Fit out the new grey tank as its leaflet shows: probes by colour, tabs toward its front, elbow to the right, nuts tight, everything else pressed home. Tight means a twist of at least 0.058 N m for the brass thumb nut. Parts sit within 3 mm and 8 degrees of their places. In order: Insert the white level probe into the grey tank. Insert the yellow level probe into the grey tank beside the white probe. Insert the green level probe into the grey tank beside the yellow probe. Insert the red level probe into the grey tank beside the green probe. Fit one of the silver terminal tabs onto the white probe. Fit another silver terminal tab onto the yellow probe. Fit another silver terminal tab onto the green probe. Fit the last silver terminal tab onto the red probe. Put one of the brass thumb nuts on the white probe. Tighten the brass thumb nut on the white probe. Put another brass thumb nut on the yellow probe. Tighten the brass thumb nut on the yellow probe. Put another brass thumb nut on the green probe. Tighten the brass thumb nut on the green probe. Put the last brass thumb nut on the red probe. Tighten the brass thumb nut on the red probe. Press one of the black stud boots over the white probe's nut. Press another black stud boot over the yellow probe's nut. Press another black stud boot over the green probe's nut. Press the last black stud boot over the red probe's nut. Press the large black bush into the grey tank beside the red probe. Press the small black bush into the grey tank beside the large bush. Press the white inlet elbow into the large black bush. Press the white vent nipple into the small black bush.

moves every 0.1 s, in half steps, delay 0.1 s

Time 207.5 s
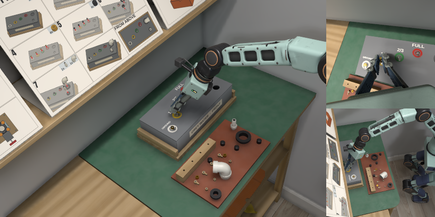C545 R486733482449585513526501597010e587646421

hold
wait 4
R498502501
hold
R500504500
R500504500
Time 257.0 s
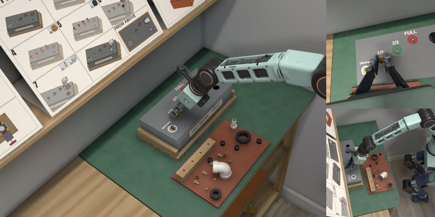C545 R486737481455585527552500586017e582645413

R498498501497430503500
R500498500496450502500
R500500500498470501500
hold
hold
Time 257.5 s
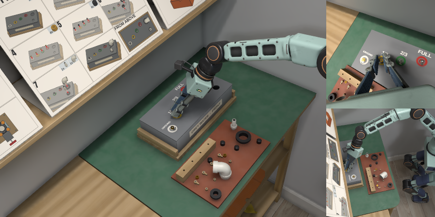C545 R486736481447585499500500600017e591651431

hold
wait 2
R500502500
hold
R500502500500498500500
R500502500
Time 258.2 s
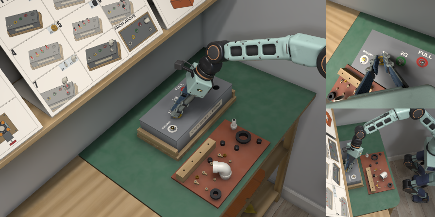C545 R486736482446584499499501600017e591651431

hold
R500502500500502500483
R500500500500512500500
R500500500500524500500
R500500500500544500500
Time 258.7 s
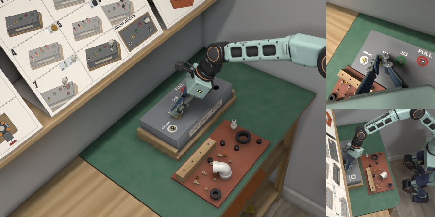C545 R486737482446584501504501600011e591651431

R500500500499564498500
R500500500499578498500
R502500499499582498500
R502500499500584500500
R502500499500588500500
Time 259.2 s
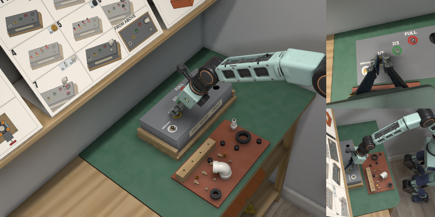C545 R486737482459585533564501577010e581645411

R500500500500588500500e410548414
R500498500500584500500
R500498500500574500500
R500498500502554499500
R499498498502532499510
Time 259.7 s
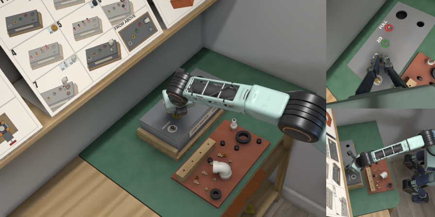C545 R487738482494585552599500512010e560657392

R499498498501502502507
R500498500501476502500
R500500500501450502500
R500502500498432501500
R502500499498420501500
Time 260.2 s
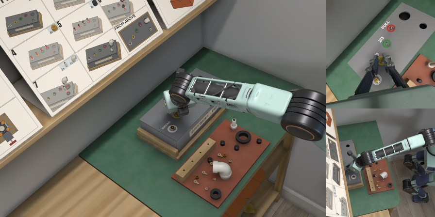C545 R486738481485585550596500529017e561656392

R500502500498412501500
R500500500500410500500
R500498500500412500500
R499498498498416501500
R500496500498418501500
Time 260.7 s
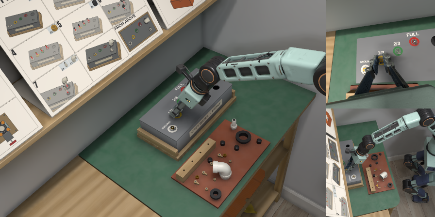C545 R486737481453585524545500589017e582645412

R498496501497430503500
R498500501497450503500e515530557
R501502502498474501483
R500500500498500501500
R500500500498528501500
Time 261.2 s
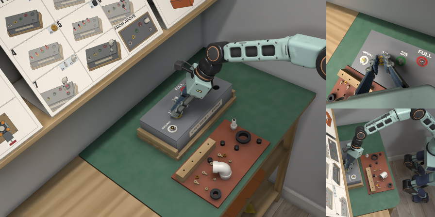C545 R486736482446584500501500600015e590651430

R500500500500554500500
R502502499501570497500
R502502499499580498500
R503502501499584498500
R503502501499586498500
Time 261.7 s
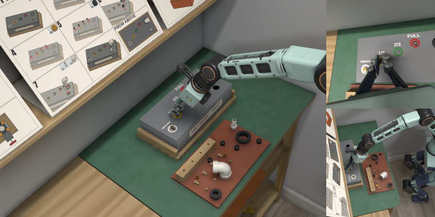C545 R486737481456585529556501583010e583645413

R503502501500588500500
R502500499500588500500
R500500500500582500500
R500500500502566499500
R500500500502546499500
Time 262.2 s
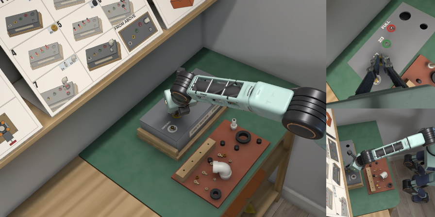C545 R487737482490585551598500518010e562655393

R500500500500520500510
R500500500501494502507
R500500500501466502500
R499500498500440500500
R502500499498424501500
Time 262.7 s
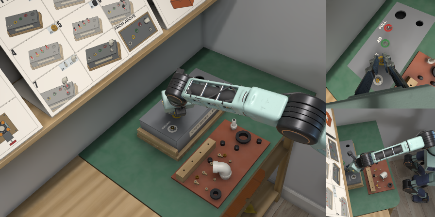C545 R486738481489585552598500521017e559658391

R502500499498416501500
R500500500500412500500
R498498501500412500500
R500498500498414501500
R500498500498418501500
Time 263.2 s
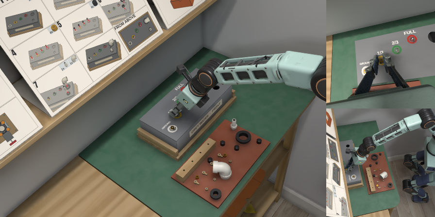C545 R486737481456585529553499584017e580645409

R498498501496422502500
R498498501496438502500
R501498502497456503483
R499500498499486503500
R501502502498514501500
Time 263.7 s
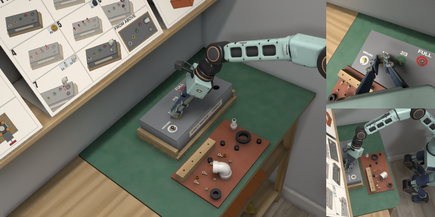C545 R486736482446584500501501600011e591651430

R500504500499540498500
R500504500499560498500
R500504500500570500500
R502504499500572500500
R500504500500562500500
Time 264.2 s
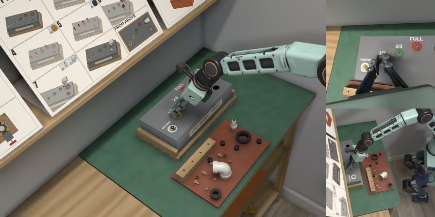C545 R486737481452585524546501589010e586645417

R500502500497544499510
R500502500497524499507
R500500500500510500500
R500500500
hold
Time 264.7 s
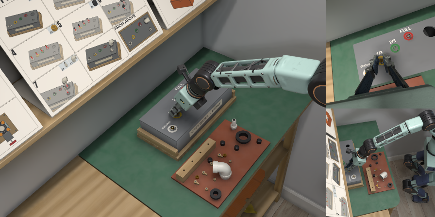C545 R486737481462585537570500572017e577645405

R503500497500504500500
R508498492500512500500
R508496488500516500500
R508498488500514500500
R508500494500492500500
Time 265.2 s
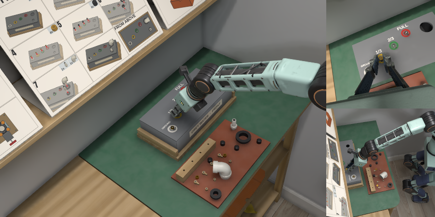C545 R488737480465585540575500566017e577645402

R507500501500462500500
R508500510499440498500
R505500511500426500500e557502591
R503498512498424501500e549516592
R500498511498426501500
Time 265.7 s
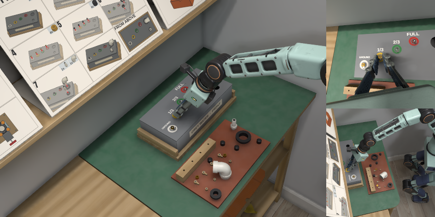C545 R489737481452585521539500592017e586643414

R500498511499438503500
R499498509499454503500
R500498504499472503500
hold
R497500499
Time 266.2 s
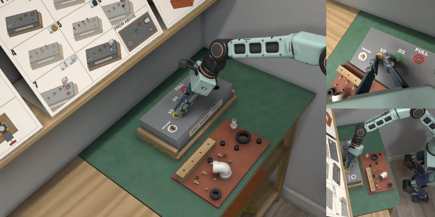C545 R490736483446584498497501600017e592650431

R496500495500500500500
R492502492
R489502494
R488504496
R489504500
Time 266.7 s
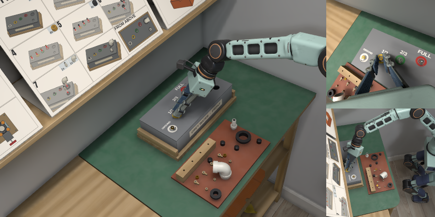C545 R488736482446584498497501600017e591651431

R492502501
hold
hold
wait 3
R500498500
hold
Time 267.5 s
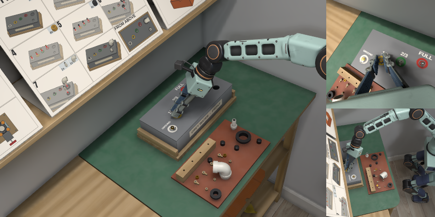C545 R486736482446584498497501600017e590652431

hold
hold
R499500498500502500500
R499500498500504500483
hold
hold
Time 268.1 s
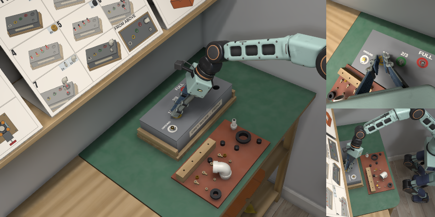C545 R486736481446584499498501600011e590651431

hold
hold
hold
R500500500500502500500
R500504500500512500500
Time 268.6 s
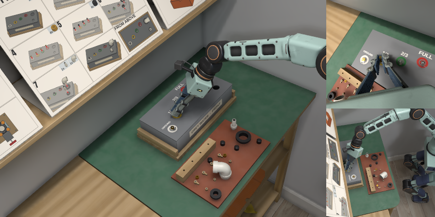C545 R486736481446584499499501600010e590651431

R500508500500524500500
R500512500499542498500
R500514500499556498500
R502514499499564498500
R502512499499562498500
